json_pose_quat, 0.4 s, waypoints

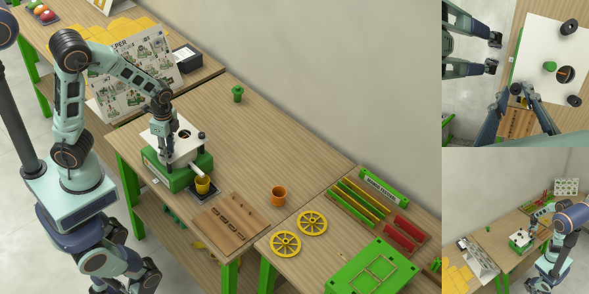R 334 -59 977, 1 0 -100, 88 48 0, 35. Base. Camera -288 -1111 2264, 44 53 -72, 77 -64 0
{"arm": {"position": [0.334, -0.059, 0.977], "rotation": [0.004, 0.511, 0.859, 0.000], "gripper": 0.035}, "base": [0.000, 0.000, 0.000]}

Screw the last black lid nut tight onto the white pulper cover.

{"arm": {"position": [0.334, -0.060, 0.977], "rotation": [0.003, 0.263, 0.965, -0.001], "gripper": 0.000}}
